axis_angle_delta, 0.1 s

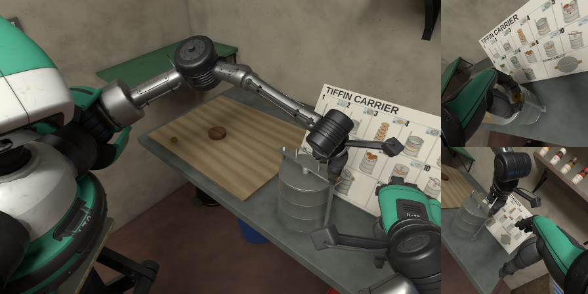R 651 37 279, 8 38 -92, 20 90 39, 96, tips 15 -12 123, 21 106 124, 4 106 125, -13 107 122, -28 104 102. L 609 236 207, 1 4 -100, -24 -97 -4, 18, tips 16 -29 124, 24 -63 125, 6 -62 125, -10 -40 59, -21 -39 54. Base. Camera 483 -313 706, -19 78 -60, 98 16 -10

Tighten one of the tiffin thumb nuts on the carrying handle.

right position: 0.0 0.1 -0.1; rotation: -0.80 0.53 -0.28 0.1; thumb: 0.0 0.0 0.0; index: 0.0 0.0 0.0; ring: 0.0 0.0 0.0
left position: 0.0 0.1 0.0; rotation: 0.00 0.02 -1.00 29.6; gripper: 0.3; thumb: 0.1 -1.3 -0.4; index: -0.2 0.8 -0.2; middle: 0.0 0.4 -0.1; ring: 0.0 -0.1 -0.2; little: 0.0 -0.1 -0.1
base: 0.0 0.0 0.0
